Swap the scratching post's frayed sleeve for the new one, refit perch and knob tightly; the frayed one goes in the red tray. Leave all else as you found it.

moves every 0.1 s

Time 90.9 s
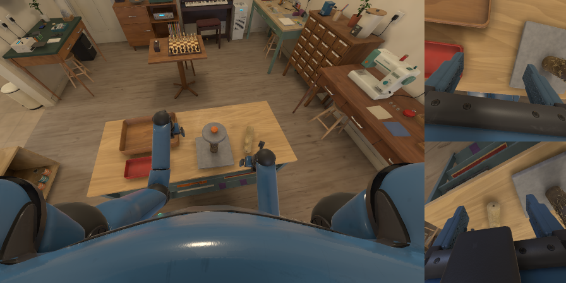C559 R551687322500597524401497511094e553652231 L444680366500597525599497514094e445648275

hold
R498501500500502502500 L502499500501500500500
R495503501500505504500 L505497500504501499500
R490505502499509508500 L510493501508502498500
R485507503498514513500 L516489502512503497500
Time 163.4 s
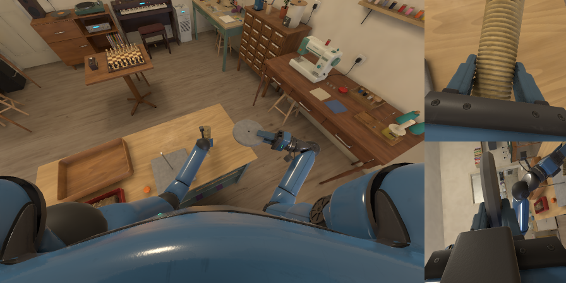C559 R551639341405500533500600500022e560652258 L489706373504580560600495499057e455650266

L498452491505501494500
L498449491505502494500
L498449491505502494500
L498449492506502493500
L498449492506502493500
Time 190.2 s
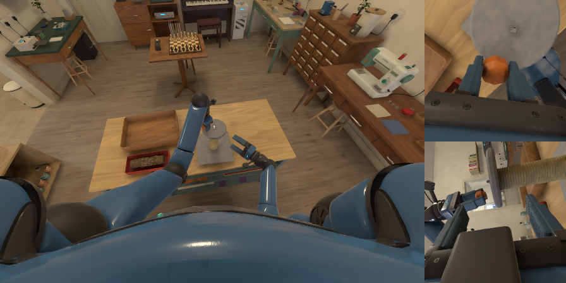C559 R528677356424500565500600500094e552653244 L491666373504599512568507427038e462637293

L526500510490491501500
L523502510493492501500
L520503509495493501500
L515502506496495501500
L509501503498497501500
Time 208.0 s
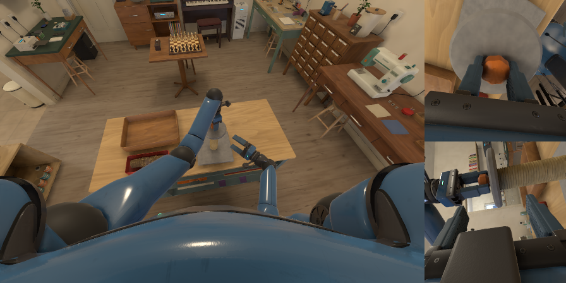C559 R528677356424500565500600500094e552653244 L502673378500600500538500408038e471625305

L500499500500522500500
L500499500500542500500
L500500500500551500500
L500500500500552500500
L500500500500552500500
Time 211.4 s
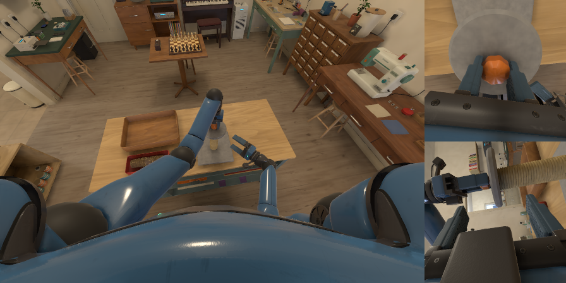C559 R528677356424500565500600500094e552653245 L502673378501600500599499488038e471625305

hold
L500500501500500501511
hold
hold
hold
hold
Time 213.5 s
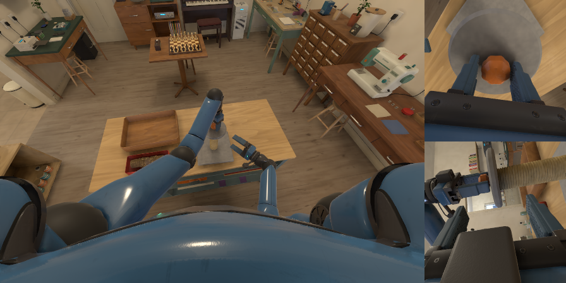C559 R528677356424500565500600500094e552653244 L502673378500600500425500566049e471625305

L500500500500448500500
L500500500500448500500
L500500500500448500500
L500499500500447500500
L499499500500448500500
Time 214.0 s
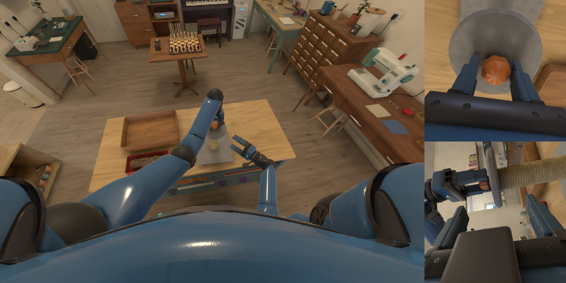C559 R528677356424500565500600500094e552653244 L502673378500600500404500471049e471625305

L499500500500448500500
L500500499500448500500
L500500499500448500500
L500500500500448500500
L500500500500448500500
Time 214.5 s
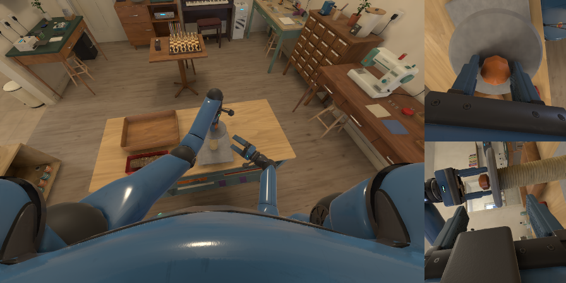C559 R528677356424500565500600500094e552653244 L502673378500600499473499404049e471625305

L500499500501448500500
L500499500501447500500
L500500500500459500500
L500500500500481500500
hold
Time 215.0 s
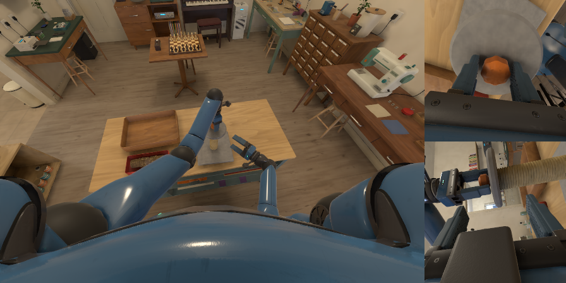C559 R528677356424500565500600500094e552653244 L502673378500600500539500408049e471625305

hold
L500500499500501500460
L500499499500500500460
L500499500500500500460
L500500500500500500460
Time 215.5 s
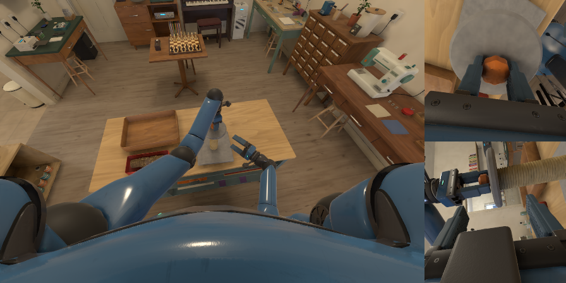C559 R528677356424500565500600500094e552653244 L502673378500600500539500408039e471625305

L500500500500500500490
L500500500500500500490
L500500500500512500490
L500500500500534500500
L500500500500548500500
L500500500500552500500
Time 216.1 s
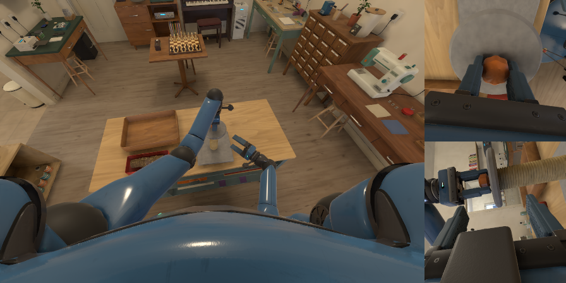C559 R528677356424500565500600500094e552653244 L502673378500600500496500400038e471625305

L500500500500552500500
L500500500500552500500
L500500500500552500500
L500500500500552500500
L500500500500552500500
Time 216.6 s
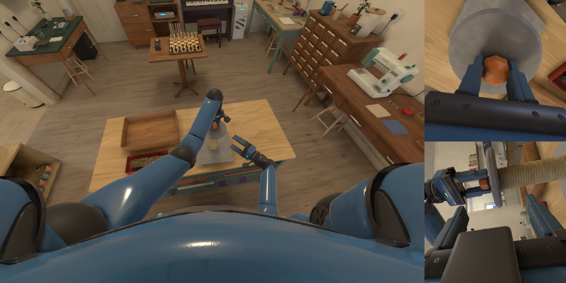C559 R528677356424500565500600500094e552653244 L502673378500600500414500450038e471625305

L500500500500553500500
L500500500500552500500
L500500500500552500500
L500500500500553500500
L500500500500553500500
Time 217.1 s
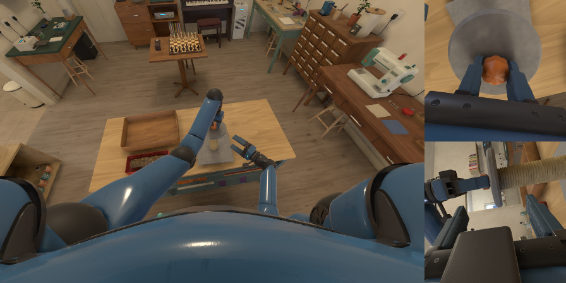C559 R528677356424500565500600500094e552653244 L502673378500600500411500547038e471625305

L500500500500552500500
L500500500500552500500
L500500500500552500500
L501500500500552500500
L501500500500553500500
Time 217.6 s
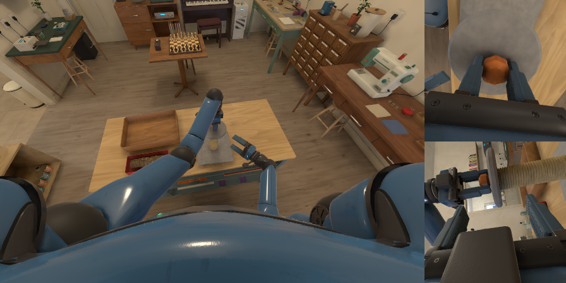C559 R528677356424500565500600500094e552653244 L502673378500600500491500600038e471625305

L500500500500553500500
L500500500500552500500
L500500500500552500500
L500500500500552500500
L500500500500552500500
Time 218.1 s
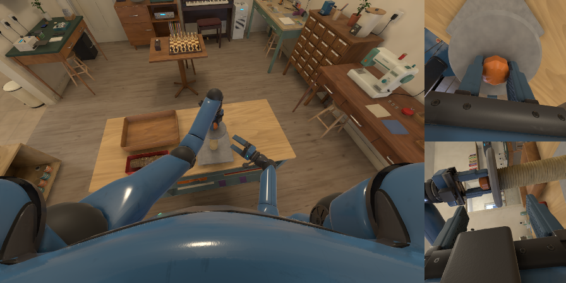C559 R528677356424500565500600500094e552653244 L502673378500600500580500561038e471625305

L501500500500553500500
L501500500500553500500
L500500500500540500500
L500500500500518500500
L500500500500505500500
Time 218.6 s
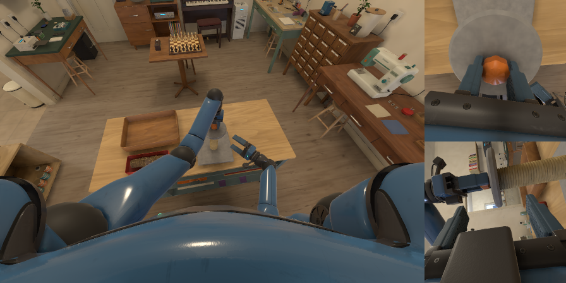C559 R528677356424500565500600500094e552653244 L502673378500600500599500488038e471625305

hold
hold
L500500500500499500511
hold
L500500500500500500500
hold
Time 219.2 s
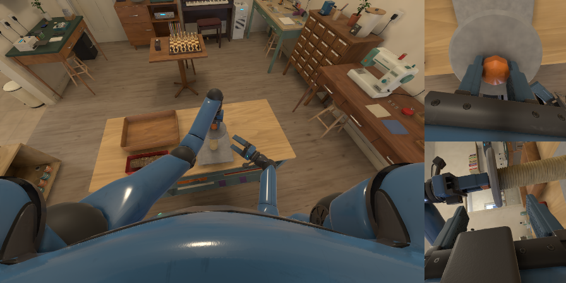C559 R528677356424500565500600500094e552653244 L502673378500600500599500488039e471625305

hold
hold
L500500500500488500500
L500500500500467500500
L500499499500452500500
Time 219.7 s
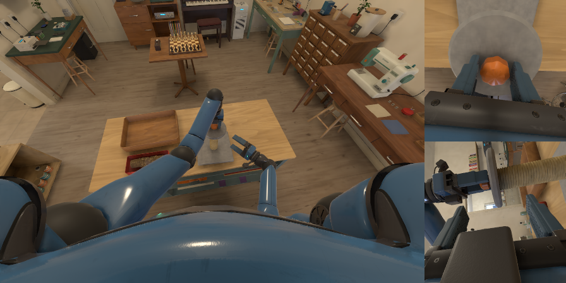C559 R528677356424500565500600500094e552653244 L502674378500600500599500511049e471625305

L500499499500448500500
L500500500500448500500
L500500500500448500500
L500500500500447500500
L500500500500448500500
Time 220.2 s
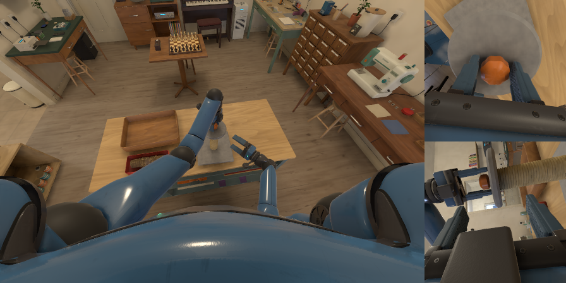C559 R528677356424500565500600500094e552653244 L502674378500600500544500590049e471625305

L500500500500448500500
L500499500500448500500
L500499499500448500500
L500499499500448500500
L500500500500448500500
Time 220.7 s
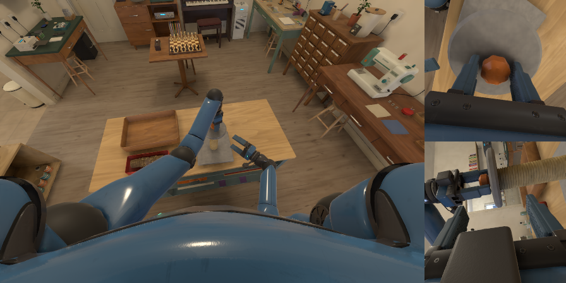C559 R528677356424500565500600500094e552653244 L502674378500600500448500585049e471625305

L500500500500447500500
L500500500500448500500
L500500500500448500500
L500499500500448500500
L500499500500448500500
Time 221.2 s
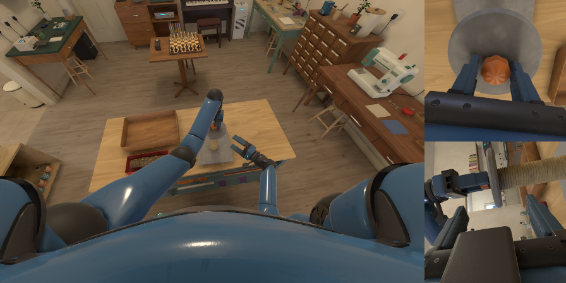C559 R528677356424500565500600500094e552653244 L502674378500600500400500501049e471625305

L500500500500448500500
L500500499500448500500
L500500499500447499500
L500500500500448499500
L500500500500448500500
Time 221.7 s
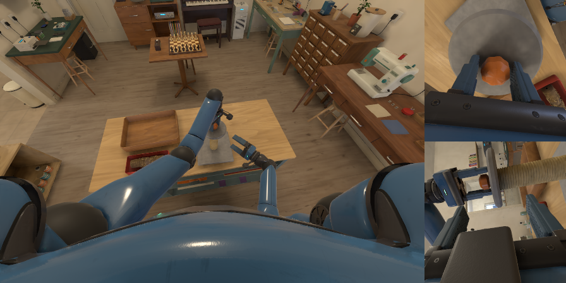C559 R528677356424500565500600500094e552653244 L502674378500600500446500416049e471625305

L500499500500448500500
L500499500500448500500
L500500500500448500500
L500500500500459500500
L500500499500481500500
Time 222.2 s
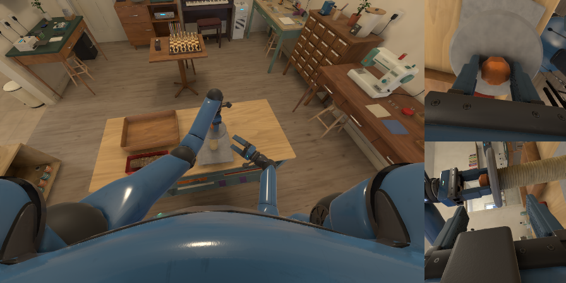C559 R528677356424500565500600500094e552653244 L502674378500600500535500406049e471625305

hold
hold
L500499500500500500460
L500499500500500500460
L500500500500500500460
L500500500
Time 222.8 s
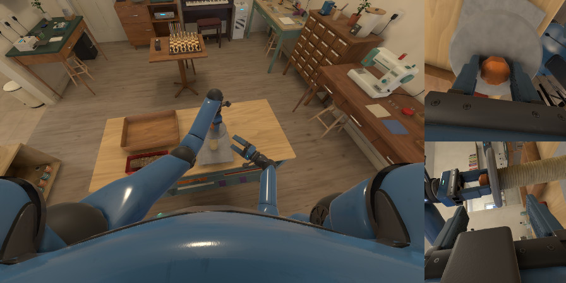C559 R528677356424500565500600500094e552653244 L502674378500600500539500408047e471625305

hold
L500499500500500500460
hold
hold
L500499500500513500500
L500499500500534500500
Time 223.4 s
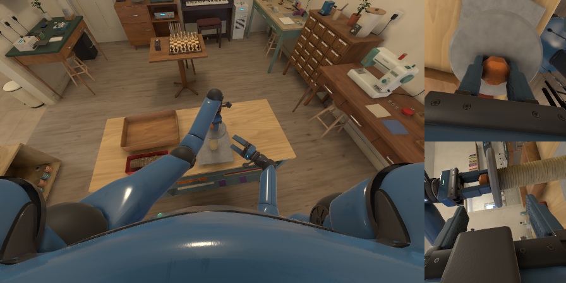C559 R528677356424500565500600500094e552653244 L502674378500600500524500403038e471625305

L500499500500548500500
L500499500500553500500
L500499500500554500500
L500499500500553500500
L500499500500553500500
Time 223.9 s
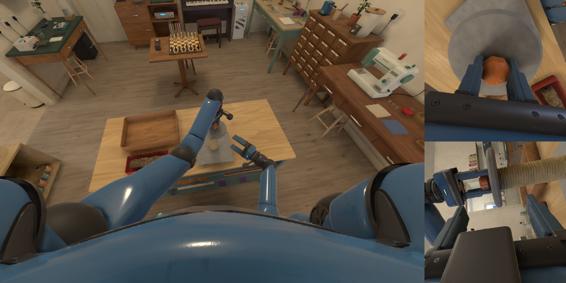C559 R528677356424500565500600500094e552653244 L502674378500600500431500428038e471625305

L500499501500554500500
L500499501500554500500
L500499501500553500500
L500499501500553500500
L500499501500553500500
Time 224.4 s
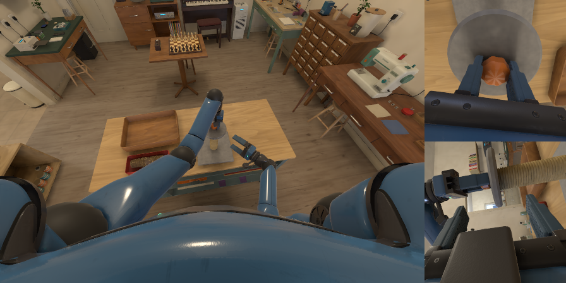C559 R528677356424500565500600500094e552653245 L502674378500600500402500522038e471625305

L500499501500554500500
L501499501500554500500
L501500501500553500500
L501500501500553500500
L501500501500553500500
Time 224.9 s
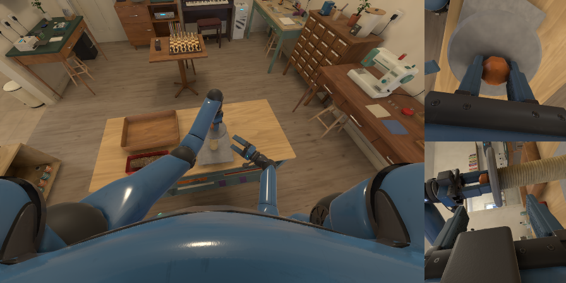C559 R528677356424500565500600500094e552653245 L502674378500600500469500595038e471625305

L501500500500553500500
L501500500500548500500
L501499500500537500500
L501499500500529500500
L501499500500528500500
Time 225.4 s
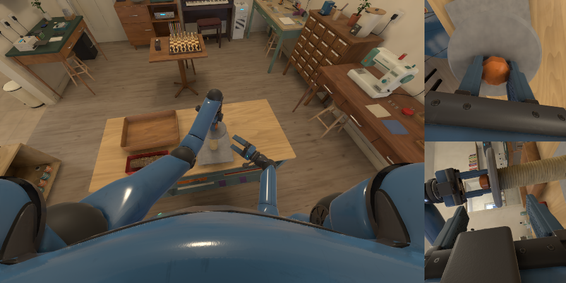C559 R528677356424500565500600500094e552653244 L502674378500600500542500591038e471625305

L501499500500528500500
L501499500500528500500
L500499500500528500500
L500499500500529500500
L500499500500523500500
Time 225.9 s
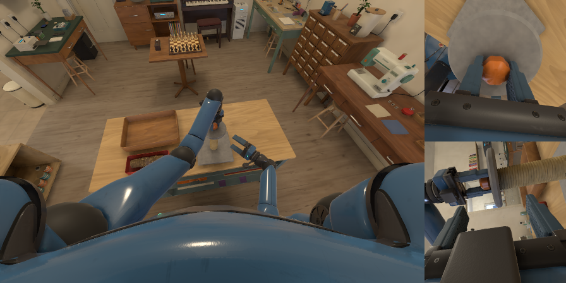C559 R528677356424500565500600500094e552653244 L502674378500600500580500559038e471625305

hold
L500499500500505500500
hold
hold
L500499500500503500522
hold
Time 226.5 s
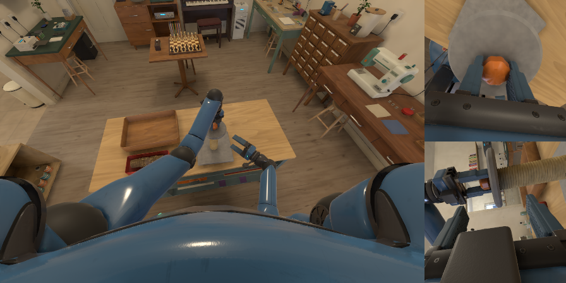C559 R528677356424500565500600500094e552653244 L502674378500600500583500556038e471625305

hold
L500500500500502500500
hold
hold
L500497499500500500534
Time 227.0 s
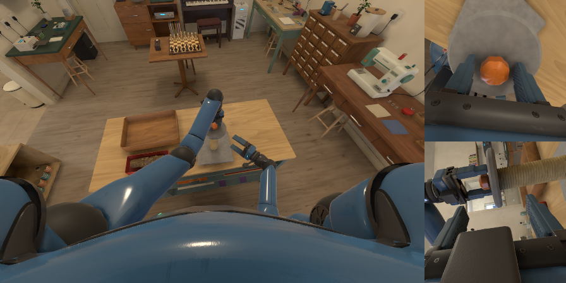C559 R528677356424500565500600500094e552653244 L502674378500600500584500554067e471625305

L500493499
L499488497501499499500
L498483495504498498500
L496483490507497496500
L494487486510495494500
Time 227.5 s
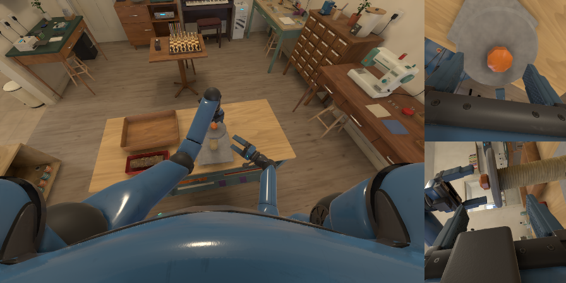C559 R528677355424500565500600500094e552653244 L501666375505600508582491557094e469629301

L493490483512494492500
L493492481513494491500
L492493481514493492500
L492493481514493492500
L492493481513494491500
